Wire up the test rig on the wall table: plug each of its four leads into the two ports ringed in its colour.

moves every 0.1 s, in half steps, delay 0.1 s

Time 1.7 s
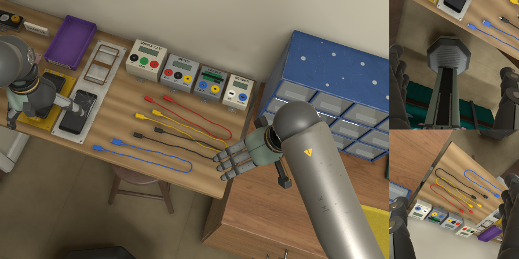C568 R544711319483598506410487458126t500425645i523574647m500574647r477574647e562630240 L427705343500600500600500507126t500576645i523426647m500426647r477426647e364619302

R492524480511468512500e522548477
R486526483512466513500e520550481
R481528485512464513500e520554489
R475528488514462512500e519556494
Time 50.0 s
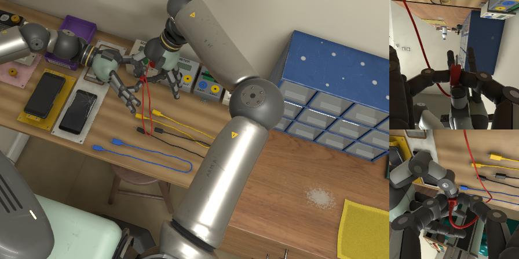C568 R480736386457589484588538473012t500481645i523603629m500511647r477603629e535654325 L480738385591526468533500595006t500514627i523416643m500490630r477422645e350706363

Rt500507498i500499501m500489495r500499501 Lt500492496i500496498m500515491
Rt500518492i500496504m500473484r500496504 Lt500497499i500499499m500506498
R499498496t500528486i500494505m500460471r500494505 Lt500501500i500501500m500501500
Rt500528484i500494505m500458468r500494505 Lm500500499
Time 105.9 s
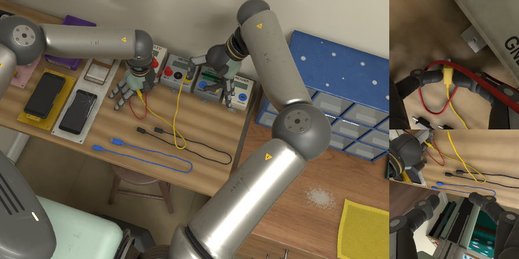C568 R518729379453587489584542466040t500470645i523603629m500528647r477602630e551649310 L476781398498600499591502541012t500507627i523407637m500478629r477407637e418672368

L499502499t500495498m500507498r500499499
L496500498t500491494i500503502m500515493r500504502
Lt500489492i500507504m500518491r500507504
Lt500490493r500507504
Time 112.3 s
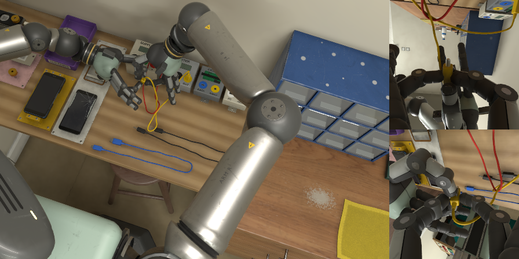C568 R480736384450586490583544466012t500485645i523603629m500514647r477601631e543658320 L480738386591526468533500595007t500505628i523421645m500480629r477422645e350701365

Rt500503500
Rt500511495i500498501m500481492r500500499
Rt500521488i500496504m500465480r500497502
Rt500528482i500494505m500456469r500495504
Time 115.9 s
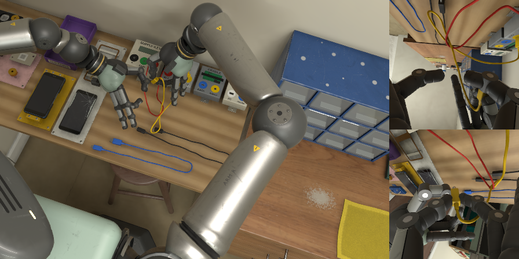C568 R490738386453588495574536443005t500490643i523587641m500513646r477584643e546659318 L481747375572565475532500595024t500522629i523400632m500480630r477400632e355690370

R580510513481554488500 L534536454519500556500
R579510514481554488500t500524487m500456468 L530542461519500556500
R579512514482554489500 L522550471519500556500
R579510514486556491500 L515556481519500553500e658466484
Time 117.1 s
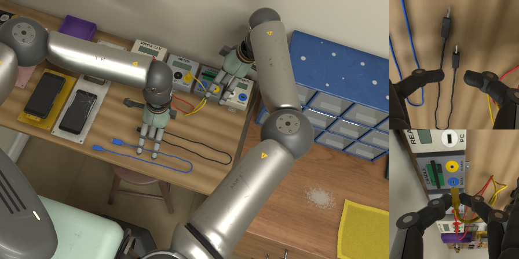C568 R537751397474596510466501406005t500490643i523587641m500512646r477584643e551665315 L490770364500600500531500595024t500522629i523400632m500480630r477400632e421670366

R499544501497524497500 Lr500497498
R497532500499512499500t500526484m500458470
R497518497 Lr500497497
hold
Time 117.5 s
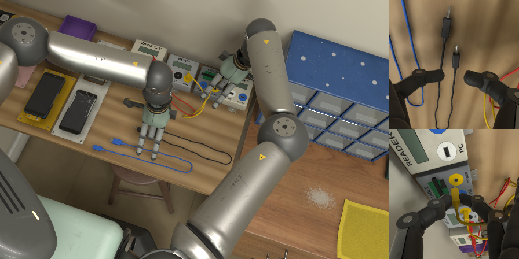C568 R538760398477597512451499413005t500490643i523587641m500513646r477584643e551671316 L490770364500600500531500595024t500522629i523400632m500480630r477399630e422670366

Lr500499499
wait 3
R494496500 L497498500
L496496501
hold
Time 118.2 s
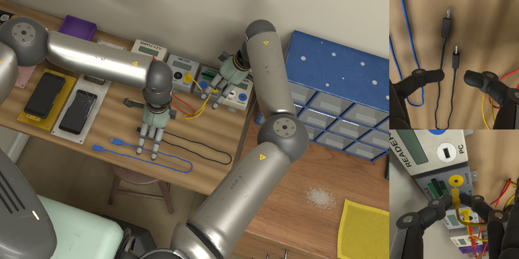C568 R538760398477597512451500413005t500490643i523587641m500513646r477584643e551672316 L490770364500600500531500595024t500522629i523400632m500480630r477397629e422670366

L496498498
hold
hold
R494510497496500501500
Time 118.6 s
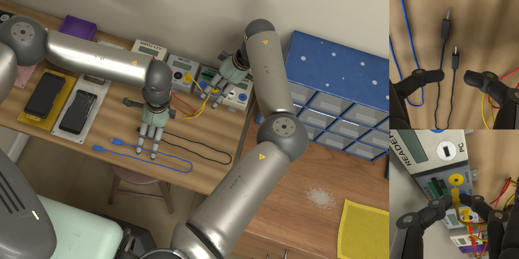C568 R537760398477597512451500413005t500490643i523587641m500513646r477584643e551672316 L489770364500600500531500595024t500522629i523400632m500480630r477397629e421670366

R495522494491500503500
R496522496493500501500
R497512497
R496506498
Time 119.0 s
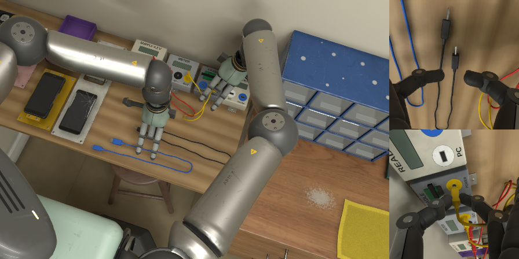C568 R537764398476597508451495413005t500490643i523587641m500513646r477584643e547674319 L489770364500600500531500595024t500522629i523400632m500480630r477397629e421670366

R494504497500500500500
R494502497
hold
hold
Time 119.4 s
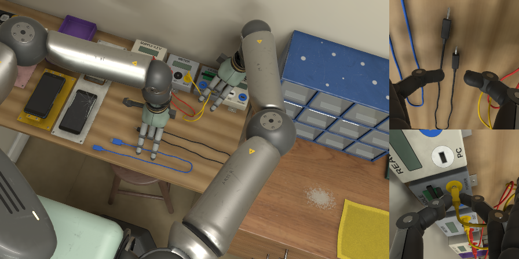C568 R537765398476597508451495413005t500490643i523587641m500513646r477584643e546675320 L489770364500600500531500595024t500522629i523400632m500480630r477397629e421670366

hold
R493502498
R490506498
R489506500
R492506500
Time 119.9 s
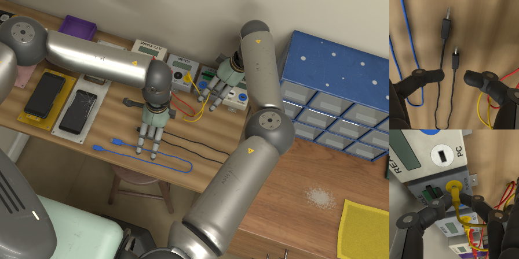C568 R536766398476597508451495413005t500490643i523587641m500513646r477584643e546675320 L489770364500600500531500595024t500522629i523400632m500480630r477397629e421670366

R496508498
R499510496
R499514496
R499516496
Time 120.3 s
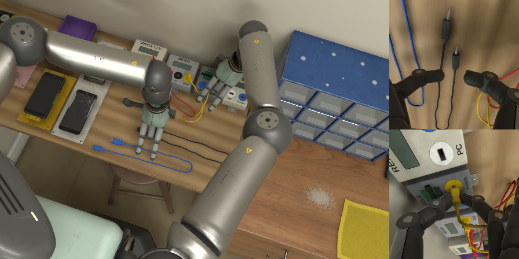C568 R535767398476597508451495413004t500491643i523587641m500513646r477584643e545676321 L489770364500600500531500595024t500522629i523400632m500480630r477397629e421670366

hold
hold
R500520497494500503500
R503524500490500504500
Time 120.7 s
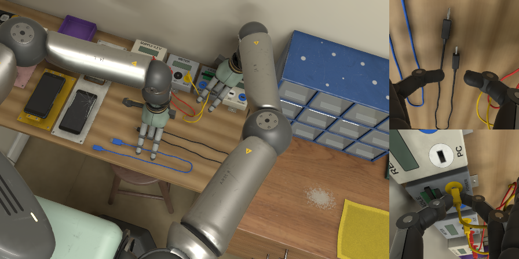C568 R536767398476597508451495413004t500491642i523587641m500513646r477584643e545676321 L489770364500600500531500595024t500522629i523400632m500480630r477397629e421670366

R500526500
R499524499
R500524494
R500524494t500523487
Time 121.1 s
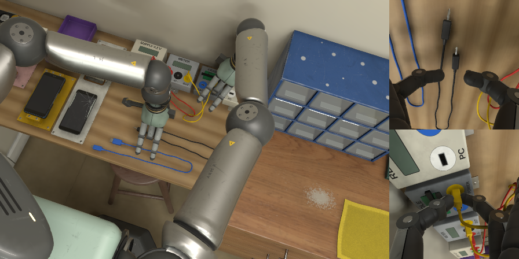C568 R536769399474596504452490413004t500492641i523587641m500514646r477584643e537678326 L489770364500600500531500595024t500522629i523400632m500480630r477397629e421670366

hold
hold
R500516494t500522487m500456471 L501512501
R500508494t500513493i500504497m500467481 L501526501
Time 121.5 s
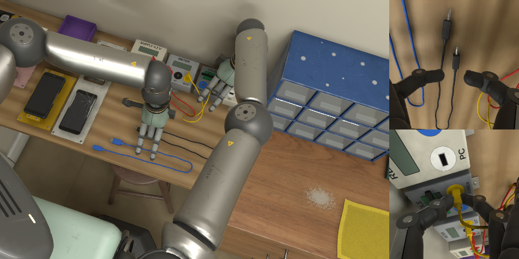C568 R536769399473596504452490413004t500492641i523587641m500514646r477584643e537678326 L489770364500600500531500595024t500522629i523400632m500480630r477397629e421670366

R499502496t500494501i500507495m500492496r500510493 L500534503
R499496496t500480503i500514489m500511500r500515489 L500536503
R499482496t500478503i500513490m500515500r500515489 L500532500
R497464497t500481503m500516501 L497526497
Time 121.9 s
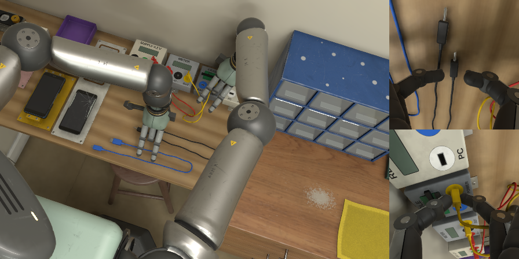C568 R536769399474596503452490413011t500486643i523594636m500515646r477588640e538678325 L490777365500600499531501595024t500522629i523400632m500480630r477397629e423675366

R492446491510500496500t500491501m500508501 L497520497
R489434488520500489500t500497500m500502500 L496516498
R493426487529500484500m500499500r500504497 L497508497
R492430486532500481500
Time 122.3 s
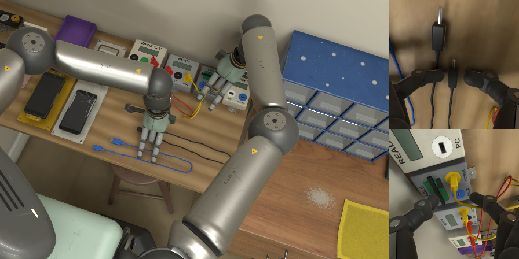C568 R536759398478597511451499413042t500470645i523603629m500529647r477597634e550672317 L490782365500600499531501595024t500522629i523400632m500480629r477397629e423678365

R489430488535498481500r500504496 Lm500499502
R484428482535488481500r500503497
R481430474530474483500
R483452470516456488500 Lm500498503
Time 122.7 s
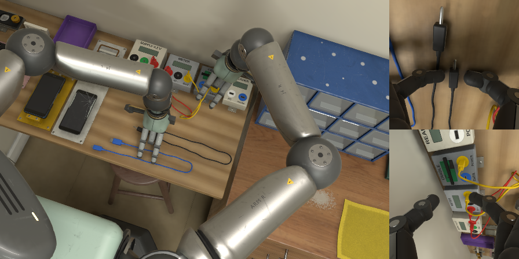C568 R534743396491593535456528414040t500470645i523603629m500528646r477601631e564667301 L490782365500600499531501595023t500521629i523400632m500481629r477397629e423678365

R483476470500444494500r500501499
R481488471492440497500
R481488471492440497500 Lm500497503
R478488468492440497500
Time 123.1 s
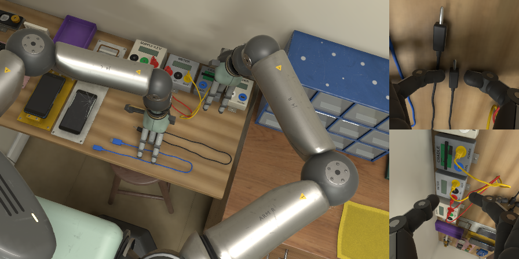C568 R531736389482592534492534406040t500470645i523603629m500528646r477602629e568663295 L490782365500600499532501595023t500521629i523400632m500481629r477397629e423678365

R480488467493440498500 Lm500497504
R480486470496440501500
R481488468498440504500
R481488468503440509500
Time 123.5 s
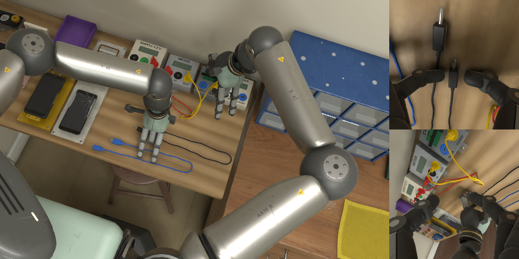C568 R527734382471594519535529411040t500470645i523603629m500528646r477603629e566660296 L490781365500600499531501595023t500521629i523400632m500481630r477397629e423678365

R483488470502440511500e490482510
R481488471502440511500e484472515
R480488472505442511500e480468519 Lm500496504
R481490474504448510500e478470520
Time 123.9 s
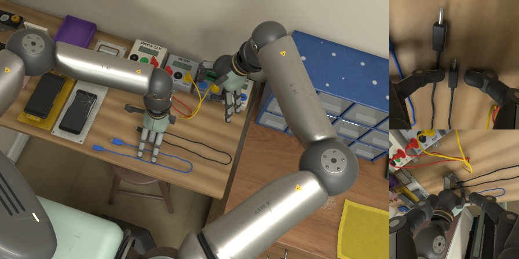C568 R523731375459591505568534435040t500470645i523603629m500528646r477603629e564656298 L490781365500600499531501595023t500521629i523400632m500481630r477397629e423678365

R485490475503456509500e475474523
R488492481501466507500
R491494487501478504500
R495496494501490501500
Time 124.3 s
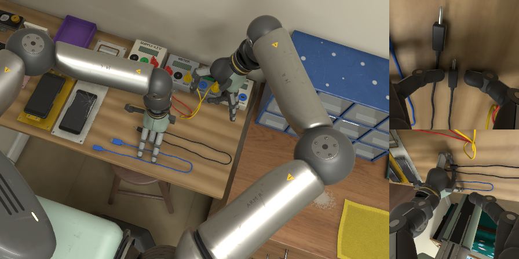C568 R520729370453588491583541462040t500470645i523603629m500528646r477603629e560650301 L490781365500600499531501595023t500521629i523400632m500481631r477397629e423678365

hold
Lm500496503
R497500500500500500500
Lt500498500i500497497m500500502
Lt500495500m500504501
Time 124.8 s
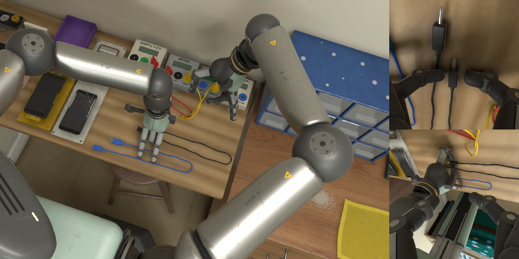C568 R519729370452587490584542466040t500470645i523603629m500528646r477603629e560650302 L490781365500600499531501595023t500521629i523400632m500480631r477397629e423678365

Lm500505500
Lt500496500m500502500
R499498499 Lt500497500m500499500
Lt500497500
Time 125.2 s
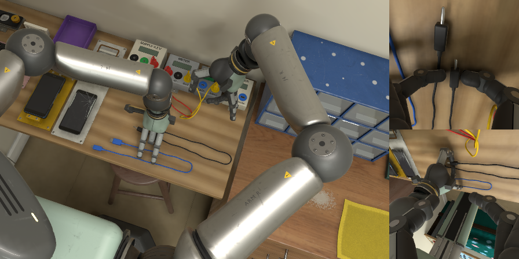C568 R519729370452587490584542466040t500470645i523603629m500528646r477603629e560650302 L490781365500600499532501595017t500517629i523401632m500482630r477397629e423678365

Lt500497500m500499501
Lt500497500m500499501
Lt500497500m500499501
Lt500497500
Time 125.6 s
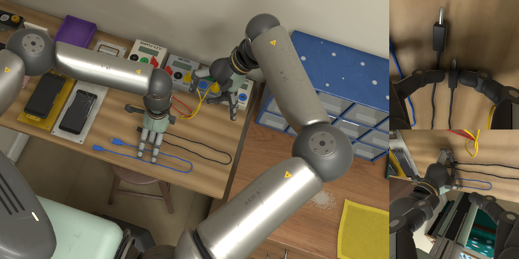C568 R520729370452587490584542466040t500470645i523603629m500528646r477603629e560650302 L490782365500600499531501595016t500514629i523401632m500481629r477397629e423678365

Lt500497500m500499502
Lm500498502
Lt500498500
Lt500497500
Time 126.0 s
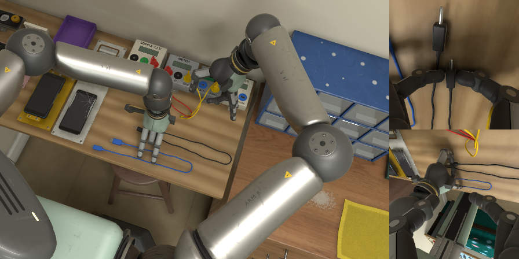C568 R520729370452587490584542466040t500470645i523603629m500528646r477603629e560650302 L490782365500600499531501595013t500511629i523401632m500481629r477397629e423678365

hold
Lt500497500
Lt500497500
Lt500501499i500497497m500501500
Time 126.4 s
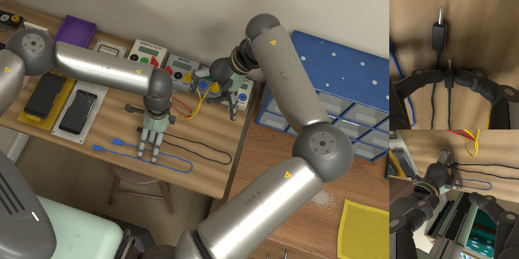C568 R520729370452587490584542466040t500470645i523603629m500528646r477603629e560650302 L490782365500600499531501595010t500508629i523401632m500480629r477397629e423678365

Lt500496496i500499499m500509497r500504504
Lt500492494i500502502m500516493r500506505
Lt500491493i500505504m500518492r500506505
Lt500491494i500507505r500506505
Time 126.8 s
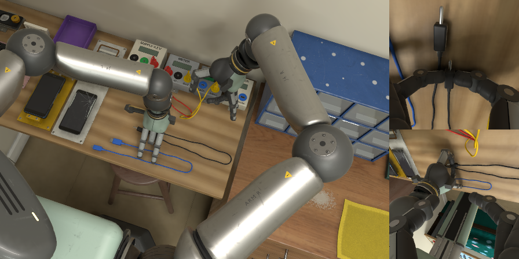C568 R520729370452587490584542466040t500470645i523603629m500528646r477603629e560650302 L490782365500600499532501595007t500508627i523402633m500483628r477400631e423678365

Li500508506r500506505
L497500500i500506505r500506505
Lt500490493i500506505m500517492r500506505
L499494501i500507505r500508506
L499486501i500508505r500508506
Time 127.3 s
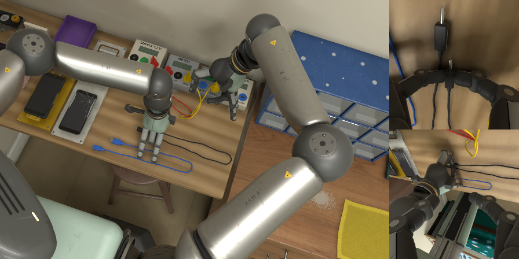C568 R520729370452587490584542466040t500470645i523603629m500528646r477603629e560650302 L490782365500600498531502595007t500508628i523404635m500483629r477403634e423678365

L497480500
L499474499t500489493i500506504m500517491
L499458499i500507504
L494442500500500497500
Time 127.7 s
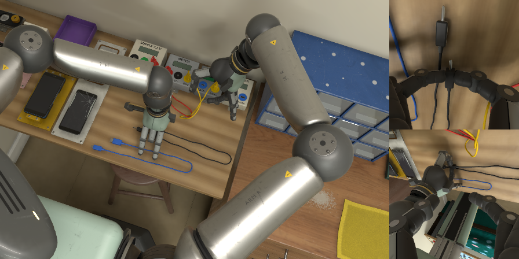C568 R520729370452587490584542466040t500470645i523603629m500528646r477603629e560650301 L490778365500600499531501595007t500508628i523412640m500483629r477410640e423676366

L487434507495500480500
L478434512487500463500i500503502
L473442517482500451500
R492498500 L471452519481500444500
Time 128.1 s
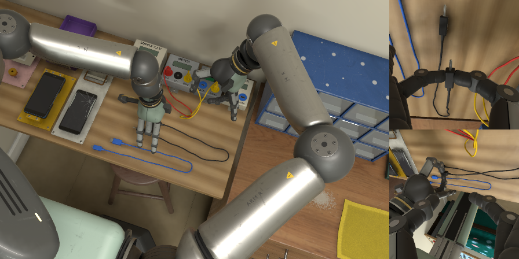C568 R520729370452587490584542466040t500470645i523603629m500528646r477603629e560650301 L488765366514599495532500595007t500508628i523418643m500483629r477411640e408670372

R481500504 L471458519481500441500i500500499
R466500507 L474460516479500443500
R443498515 L475460518479502443500e365550481
R421498524 L474462519482502443500i500503501e379552470
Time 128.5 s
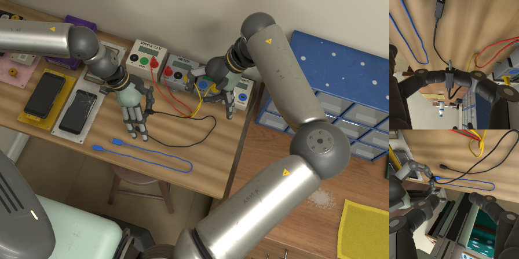C568 R516729371452587490584542466040t500470645i523603629m500528646r477603629e559650303 L483755370553583482532500595007t500508628i523419644m500483629r477411640e373678375

R404500532 L474462519482500443500e399554465
R394500533 L474464519481500444500
R401498532500500500500 L480466516483500450500
R416498527 L484472512486500456500
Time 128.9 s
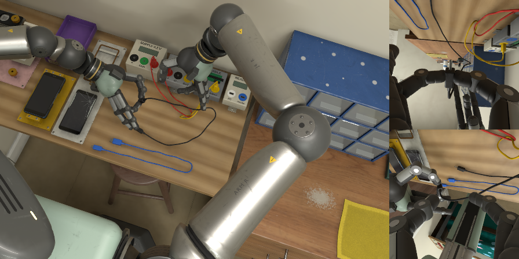C568 R496729378453587490584541466040t500470645i523603629m500528646r477603629e552652312 L479746374581552472532500595007t500508628i523422645m500483629r477411640e350689368

R439498519 L488480508488500467500
R460500510 L493488504491500478500
R483500502 L499492501
R496498498 L502496496499500496500
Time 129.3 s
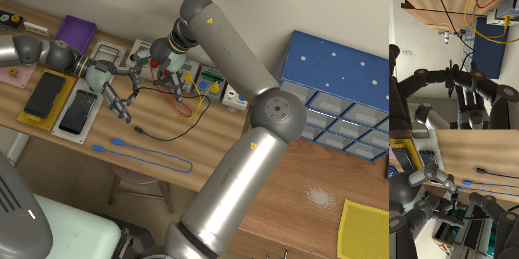C568 R482729383453588489584541466040t500470645i523603629m500528646r477603629e544653319 L476740377591528469532500595007t500508628i523422645m500483629r477411640e343696364

hold
R502498496
hold
hold
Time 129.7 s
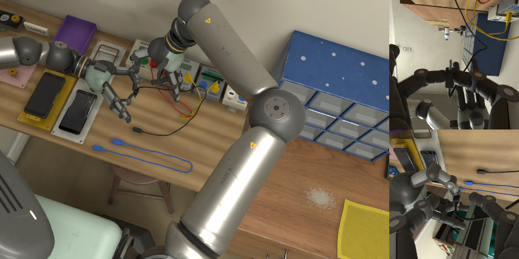C568 R481729383453587490584542466040t500470645i523603629m500528646r477603629e543653319 L476740377591526469532500595007t500508628i523422645m500483629r477411640e343697363

R503500497 L503500497
R504500496
L503500497
hold
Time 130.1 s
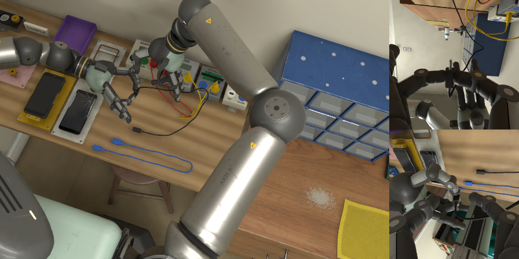C568 R482730383453587490584542466040t500470645i523603629m500528646r477603629e544653319 L476740377591526469532500595007t500508628i523422645m500483629r477411640e343697363

hold
hold
hold
hold
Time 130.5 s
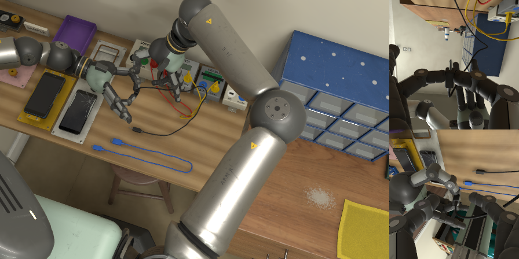C568 R482730383453587490584542466040t500470645i523603629m500528646r477603629e544653319 L476740377591526469532500595007t500508628i523422645m500483629r477411640e344697363

hold
R493508487t500501500m500498500
R487518477500502500500t500505500m500495500
R481524471
